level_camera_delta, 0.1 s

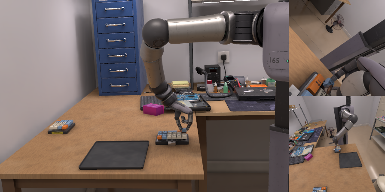R 138 413 1282, 0 100 0, 99 0 -13, 5, tips 13 26 104, 13 50 106, 5 37 58, -8 34 51. Base. Camera 464, -1 21 98, 100 5 0

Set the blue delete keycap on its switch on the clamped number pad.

R499506500500500500495t500504499i501496499m500500501r500500500 B500500500
